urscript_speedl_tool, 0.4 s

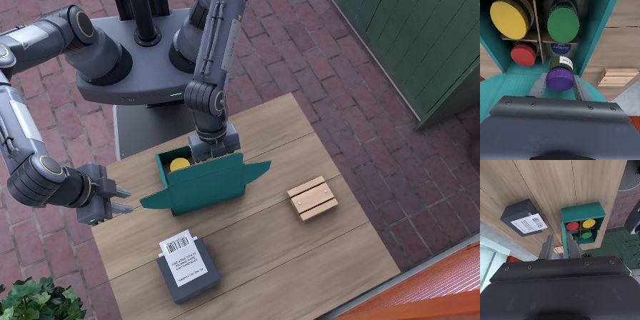R -212 857 271, 46 88 12, -24 0 97, 25. L -10 952 383, 14 91 -39, 95 -1 32, 51. Base. Camera 1073, 4 92 40, 100 -4 0

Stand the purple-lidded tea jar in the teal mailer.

speedl(in_tool([0.000, 0.000, 0.000, 0.00, 0.00, 0.00]), a=5) # right
rq_move(198) # right
speedl(in_tool([0.053, -0.001, 0.116, 0.01, 0.00, 0.02]), a=5) # left
rq_move(159) # left
set_base([0.000, 0.000, 0.000])
